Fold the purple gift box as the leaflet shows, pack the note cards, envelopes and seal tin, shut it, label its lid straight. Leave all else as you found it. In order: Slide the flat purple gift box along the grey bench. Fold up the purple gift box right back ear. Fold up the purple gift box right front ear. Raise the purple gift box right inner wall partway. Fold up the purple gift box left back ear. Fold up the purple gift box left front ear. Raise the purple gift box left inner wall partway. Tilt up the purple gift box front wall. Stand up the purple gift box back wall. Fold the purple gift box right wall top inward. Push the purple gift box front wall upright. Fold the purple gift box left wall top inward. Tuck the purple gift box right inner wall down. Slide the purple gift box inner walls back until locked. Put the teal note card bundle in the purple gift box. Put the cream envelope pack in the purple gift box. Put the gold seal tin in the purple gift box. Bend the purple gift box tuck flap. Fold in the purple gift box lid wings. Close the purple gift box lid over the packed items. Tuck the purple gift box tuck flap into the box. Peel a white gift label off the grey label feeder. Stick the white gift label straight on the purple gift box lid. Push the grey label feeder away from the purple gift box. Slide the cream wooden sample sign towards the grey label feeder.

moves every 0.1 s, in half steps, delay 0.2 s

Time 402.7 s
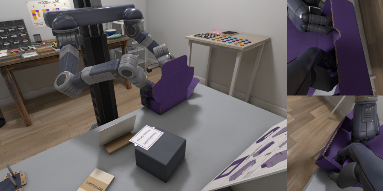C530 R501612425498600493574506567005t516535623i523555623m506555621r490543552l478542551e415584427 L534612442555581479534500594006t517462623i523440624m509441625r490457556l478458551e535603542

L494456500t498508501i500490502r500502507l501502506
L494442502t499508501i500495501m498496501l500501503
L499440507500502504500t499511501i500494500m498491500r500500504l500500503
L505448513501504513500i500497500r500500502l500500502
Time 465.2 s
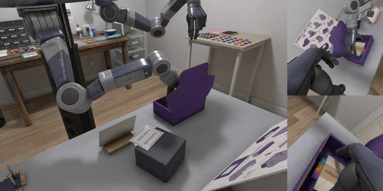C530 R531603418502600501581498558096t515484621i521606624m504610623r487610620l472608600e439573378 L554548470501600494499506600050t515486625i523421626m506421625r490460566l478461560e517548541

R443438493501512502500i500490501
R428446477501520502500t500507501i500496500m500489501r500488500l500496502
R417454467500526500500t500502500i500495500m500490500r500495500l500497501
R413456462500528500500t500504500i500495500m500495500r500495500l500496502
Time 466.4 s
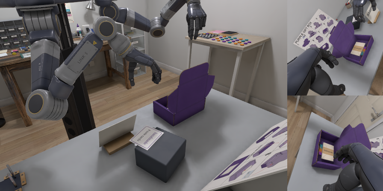C530 R496574407502600500596498527069t515504625i521588625m504589625r488590621l473592608e420574370 L554548470501600494499506600050t515486625i523421626m506421625r490460566l478461560e517548541

R485498431500520500500t500506500i500495500m500498500
R480498398500528500500t500503500i500499500m500499500
R478498388500530500500t500509500i500497500m500497500
R479500390500532500500t500498500i500502500m500499500e458500498
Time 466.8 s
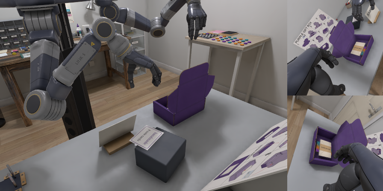C530 R495574397502600500599498517065t515507625i521586625m504588625r488588621l473591609e414575370 L554548470501600494499506600050t515486625i523421626m506421625r490460566l478461560e517548541

R480500392500532500500e463496494
R480498392499532498500m500501500e472494494
R480496392499532498500e477492492
R480498392498530501500e481488490
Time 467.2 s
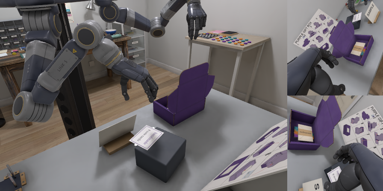C530 R491574375502600500600498496064t515508625i521587625m504587625r488588621l473590609e407575370 L554548470501600494499506600050t515486625i523421626m506421625r490460566l478461560e517548541

R480498392498530501500e487486488
R480498392500532500500e490486487
R480498392500532500500e494484485
R479504396498532501500e495484487
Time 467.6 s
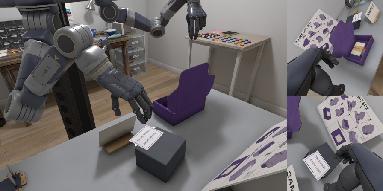C530 R487574348502600500595498470066t515506625i521588625m504588625r488588621l473590609e402572367 L554548470501600494499506600050t515486625i523421626m506421625r490460566l478461560e517548541

R481514404497530499500e494490491
R483526416497522499500
R487536430498512501500
R490546444500506500500
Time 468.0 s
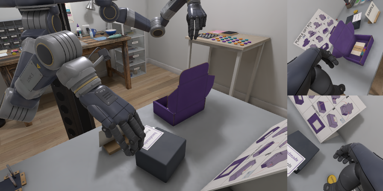C530 R483575328502600500587498451066t515506625i521588625m504588625r488588621l473590609e401570365 L554548470501600494499506600050t515486625i523421626m506421625r490460566l478461560e517548541

R490554450
R489558453497504499500
R489560453497504499500
R492546464
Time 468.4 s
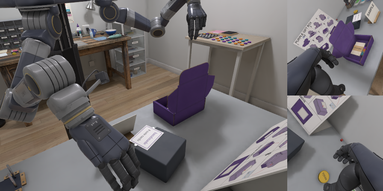C530 R481585314501600500584499446066t515506625i521588625m504588625r488588621l473590609e401571366 L554548470501600494499506600050t515486625i523421626m506421625r490460566l478461560e517548541

R496520484500502500500
hold
hold
hold
